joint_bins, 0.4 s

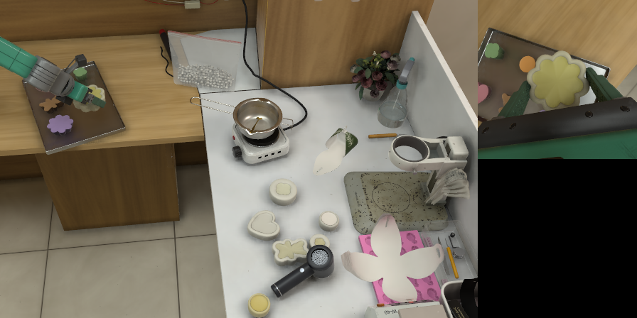R joints 5 -63 -3 109 50 -35 -94, 3 123 89, 37 44 -82, 77 -64 0, 91. Torso joints 409. Base. Camera 254 -1142 1248, 10 64 -76, 99 -13 2

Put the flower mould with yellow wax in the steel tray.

127 128 126 127 126 127 128 199 128 128 128 128
